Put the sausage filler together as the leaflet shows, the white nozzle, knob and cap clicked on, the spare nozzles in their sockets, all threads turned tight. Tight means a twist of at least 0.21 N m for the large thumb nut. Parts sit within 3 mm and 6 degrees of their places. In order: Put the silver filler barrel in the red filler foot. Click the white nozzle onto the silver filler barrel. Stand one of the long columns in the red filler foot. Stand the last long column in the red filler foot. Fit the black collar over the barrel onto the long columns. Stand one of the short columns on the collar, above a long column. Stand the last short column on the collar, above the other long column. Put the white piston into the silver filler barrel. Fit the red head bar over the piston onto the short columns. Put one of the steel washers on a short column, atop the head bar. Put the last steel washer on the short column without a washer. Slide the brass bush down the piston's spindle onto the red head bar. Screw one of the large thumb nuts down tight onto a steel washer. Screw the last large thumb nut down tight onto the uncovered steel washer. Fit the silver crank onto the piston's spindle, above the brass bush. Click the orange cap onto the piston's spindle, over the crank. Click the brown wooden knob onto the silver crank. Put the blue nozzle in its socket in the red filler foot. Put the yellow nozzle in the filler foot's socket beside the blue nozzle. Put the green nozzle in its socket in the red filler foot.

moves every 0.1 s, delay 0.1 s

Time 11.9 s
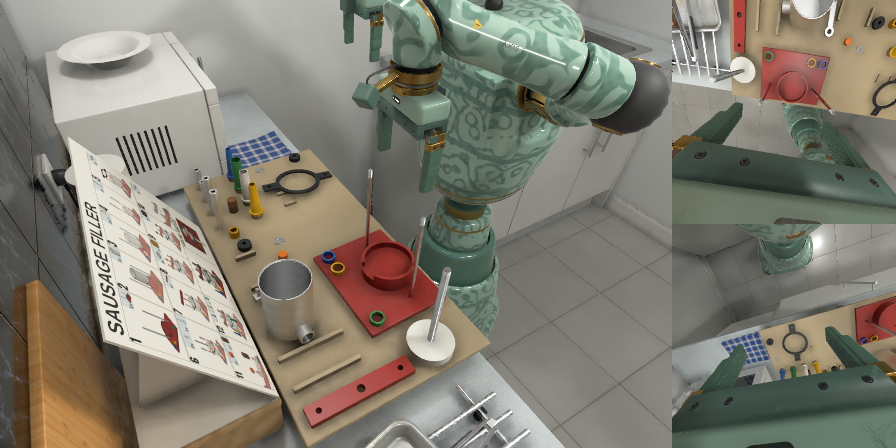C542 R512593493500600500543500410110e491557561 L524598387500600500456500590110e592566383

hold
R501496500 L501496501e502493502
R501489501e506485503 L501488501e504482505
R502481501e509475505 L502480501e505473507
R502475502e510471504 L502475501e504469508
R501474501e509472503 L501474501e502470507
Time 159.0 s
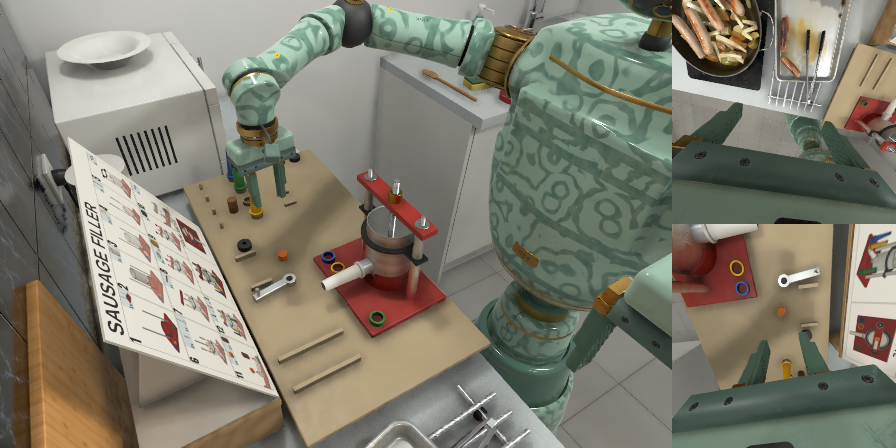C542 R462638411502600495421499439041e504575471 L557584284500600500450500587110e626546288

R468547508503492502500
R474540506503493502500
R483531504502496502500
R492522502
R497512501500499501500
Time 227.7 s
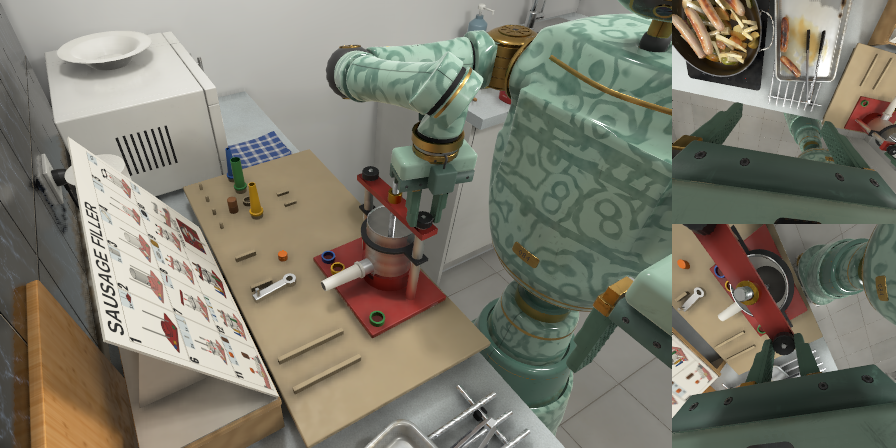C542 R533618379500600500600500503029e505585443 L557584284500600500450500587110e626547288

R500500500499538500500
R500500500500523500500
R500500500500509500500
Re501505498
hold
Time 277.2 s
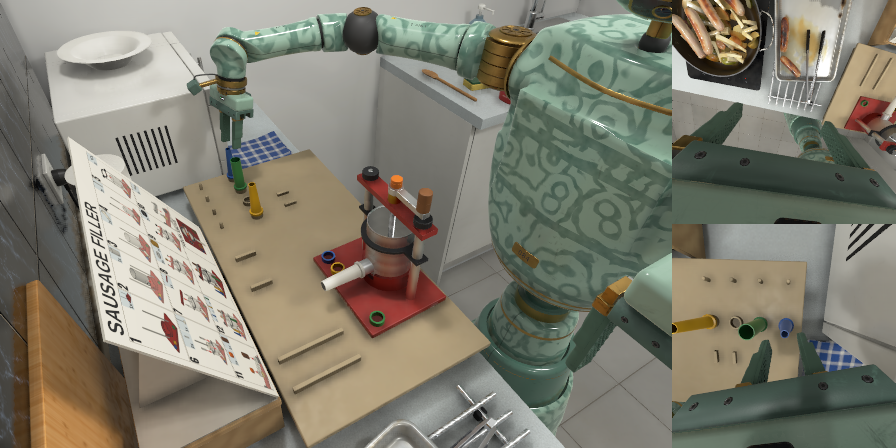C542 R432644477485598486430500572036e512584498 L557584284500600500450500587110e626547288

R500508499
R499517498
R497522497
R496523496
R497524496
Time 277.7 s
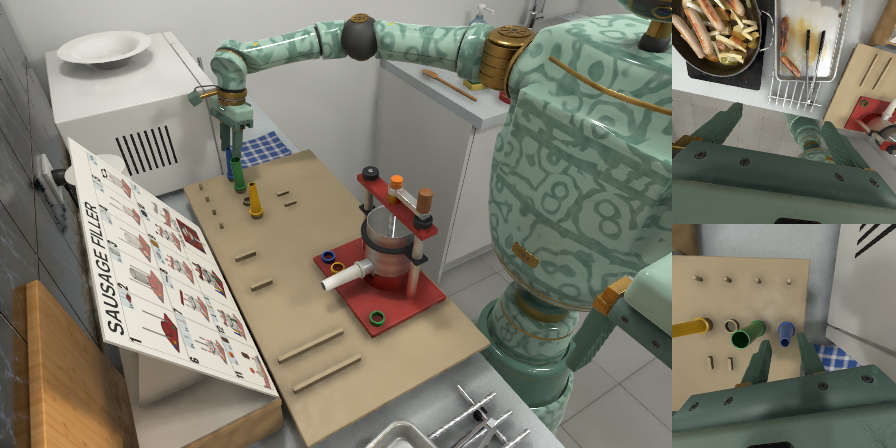C542 R431652476486598486430500572036e511588495 L557584284500600500450500587110e626547288

R497523497
R498518498
R499513498
R499507499
hold
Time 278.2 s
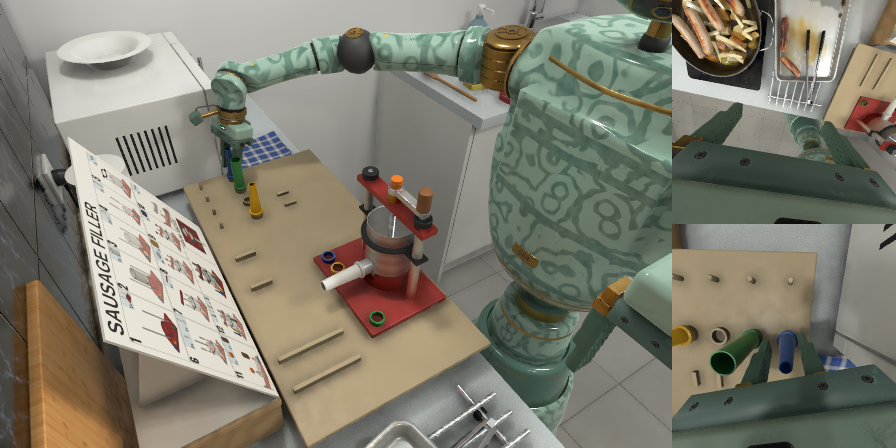C542 R430661475486598486430500572036e509592491 L557584284500600500450500587110e626547288

hold
R501499500500500500464
hold
hold
hold
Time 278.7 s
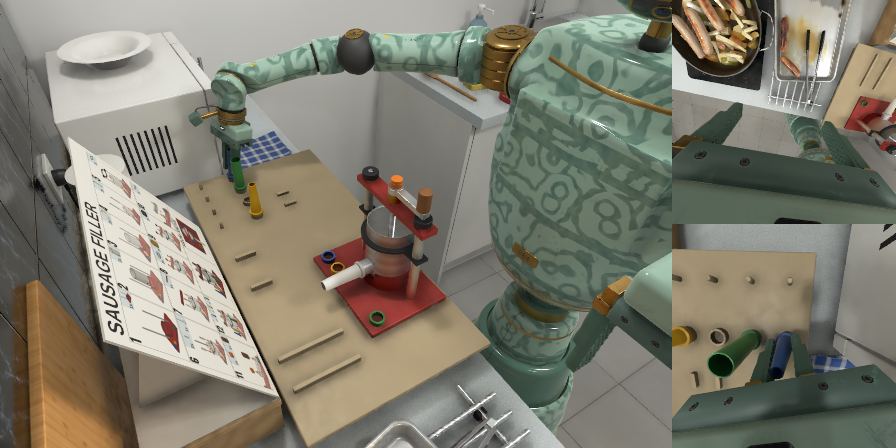C542 R430661475485598486430500572021e509592491 L556584284500600500450500587110e626547288

R501498500
R501493500
R501487500
R501489500
R501494500
hold
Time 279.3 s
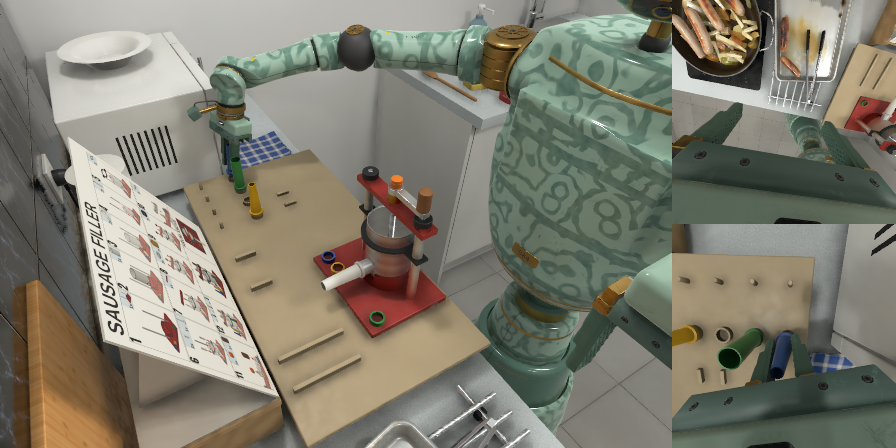C542 R430658475485598486430500572021e509590492 L557584284500600500450500587110e626547288

hold
hold
hold
R503491501
R507483502501498500500
R518484506501492500500
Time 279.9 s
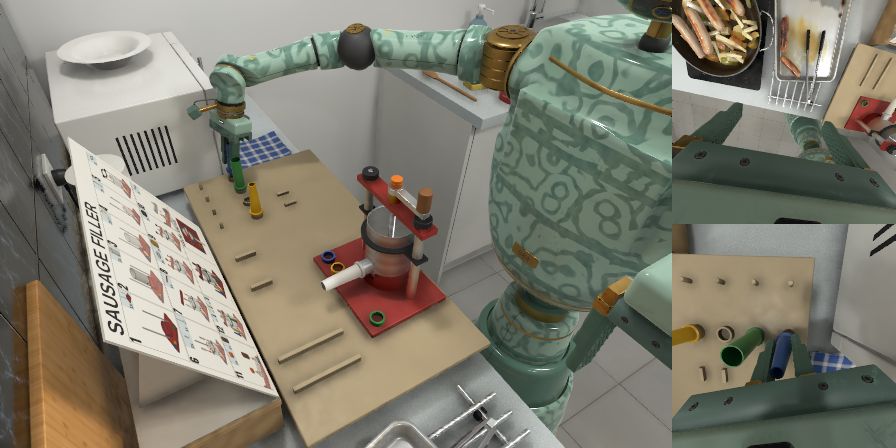C542 R431655475485598486430500571021e511588495 L556584284500600500450500587110e626547288

R530490508501487500500
R543494505502481499500
R553495498503475498500
R555494484502472498500
R552493470501472498500
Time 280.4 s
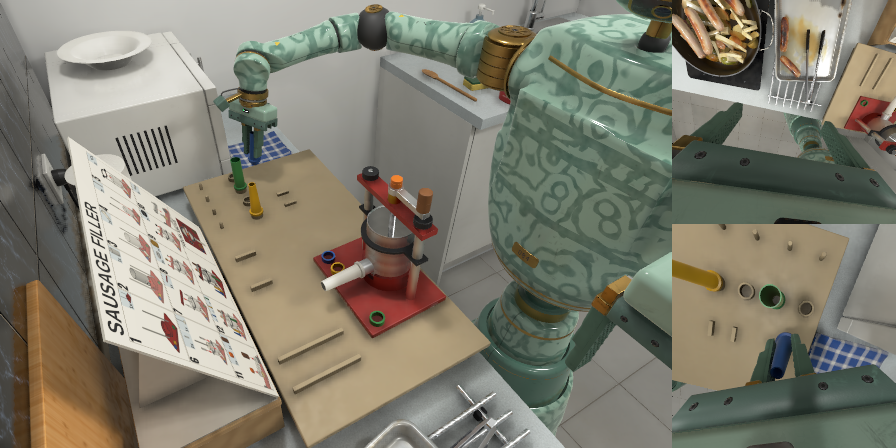C542 R451650476490599486411497545021e524585514 L557584284500600500450500587110e626547288

R547493459501473497500
R542493452501473497500
R537493449501473498500
R533493447500474498500e486493486
R530492444499474498500e481493478
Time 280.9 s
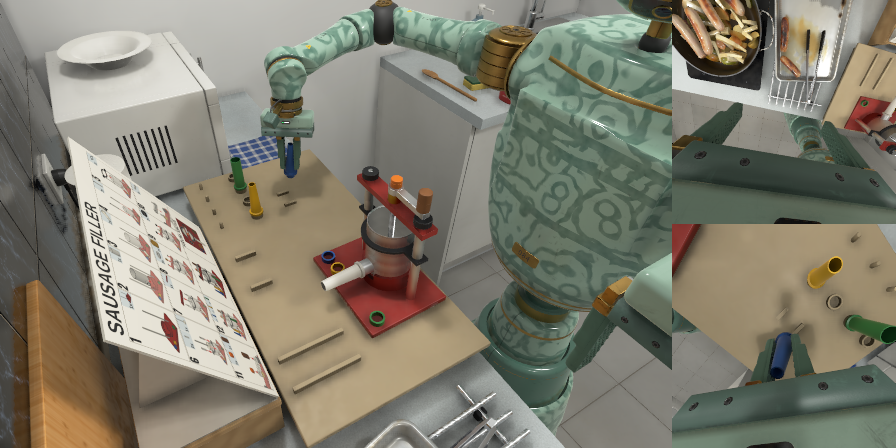C542 R474647453500599486400499497021e523583513 L557584284500600500450500587110e626547288

R526492442499474499500
R523493441498474499500
R521493441498475498500
R519493443497476498500
R518493446497477499500
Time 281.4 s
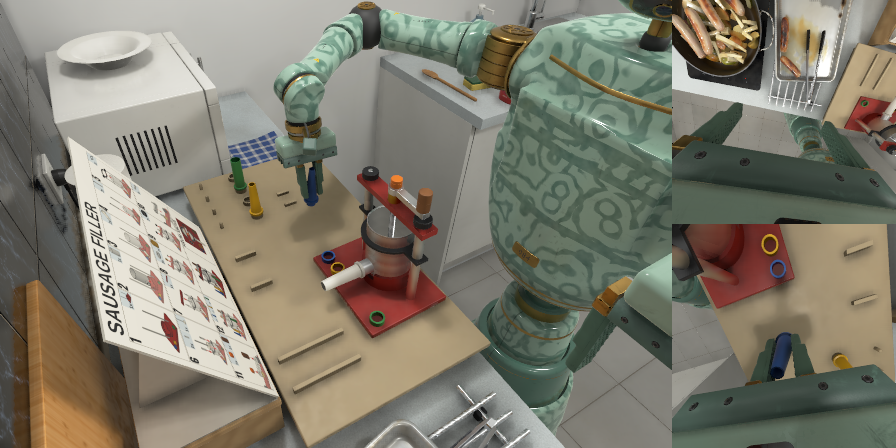C542 R486643425508599486410501456021e513582499 L557584284500600500450500587110e626547288

R515494455497481500500
R512496465497485500500
R507500478498491500500
R503505489499495500500
R502515496
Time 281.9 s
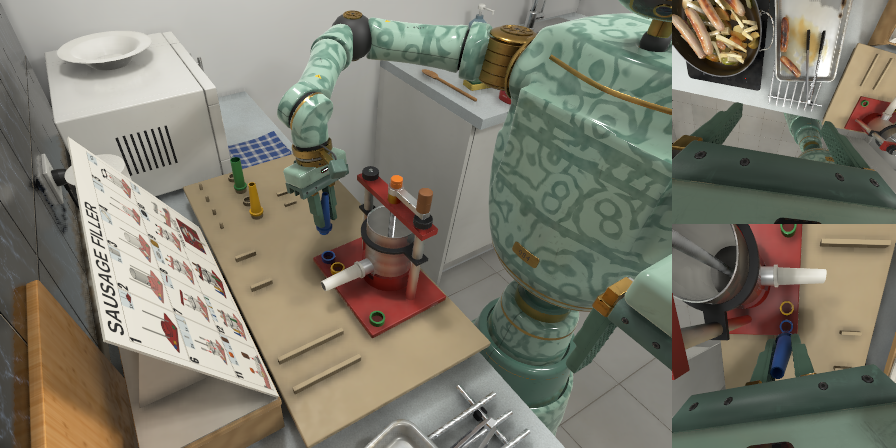C542 R493641403514598486429500429021e505581481 L557584284500600500450500587110e626546288

R501524500
R500524501
R500518501
R500510500
R500504500
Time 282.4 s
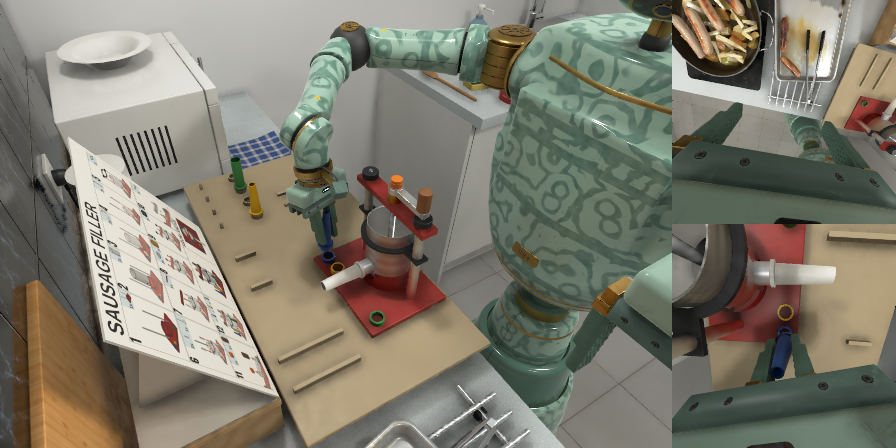C542 R493652403514598486430500428021e505586480 L557584284500600500450500587110e626547288

hold
hold
hold
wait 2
R501489500
R501478500
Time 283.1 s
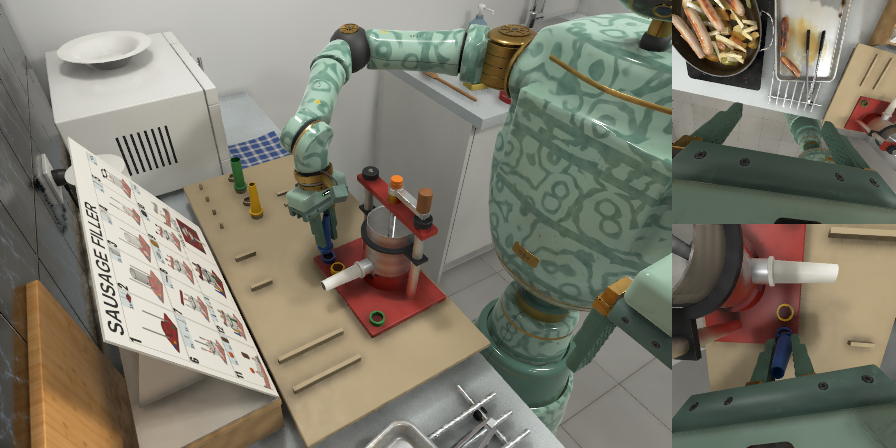C542 R493651402514598486430499428021e505586480 L557584284500600500450500587110e626547288

R500471500
R501471501
R501474501e501483501
R501479500499500499500e501486501
R501487499496500497500e501497503
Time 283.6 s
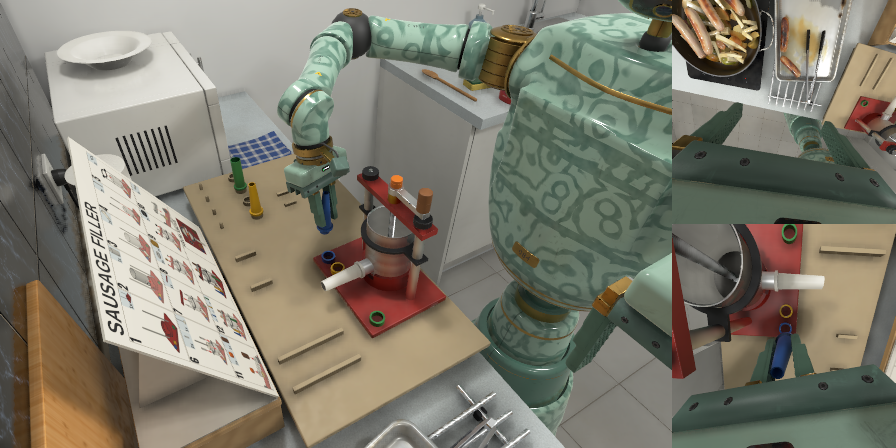C542 R494637402514598485430499428021e506578481 L557584284500600500450500587110e626547288

R502496499494500495500
R502505499493500494500
R502513499493500495500
R502525499
R501534500
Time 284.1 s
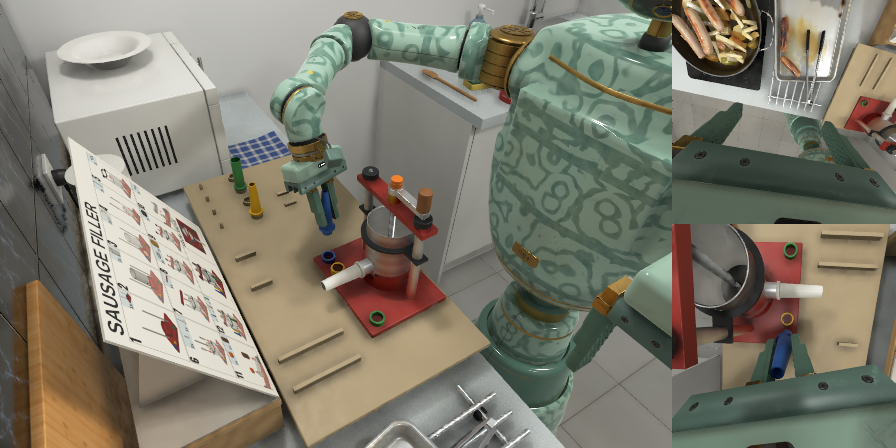C542 R494642402522594475430498429021e506584485 L557584284500600500450500587110e626547288

R500532500
R500523500
R501512501
R501504501
hold
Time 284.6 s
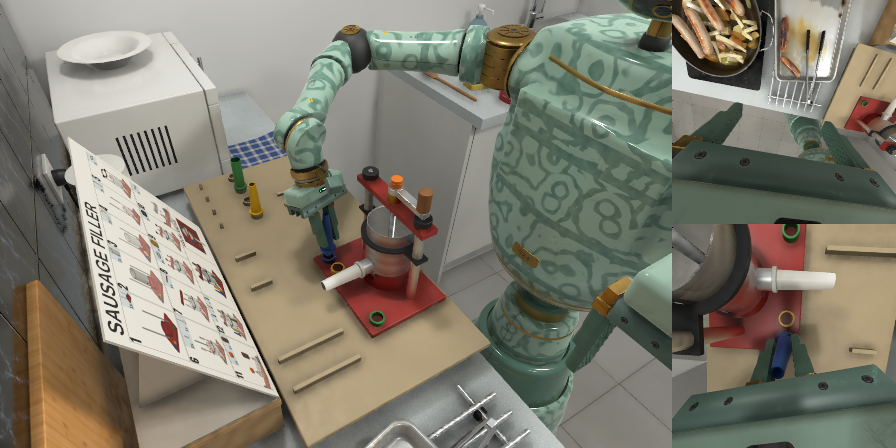C542 R494653402522594475430497429021e506588484 L557584284500600500450500587110e626547288

hold
hold
R500499500
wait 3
R500501500
R500503500
R501504500
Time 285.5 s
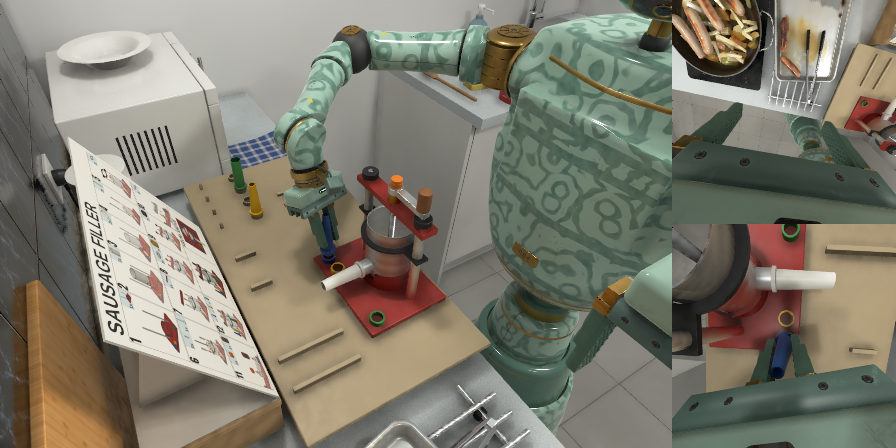C542 R494653402522594475430497429021e506589484 L557584284500600500450500587110e626547288

R501505501
R501505501
R500505500
R500504500
R500505500
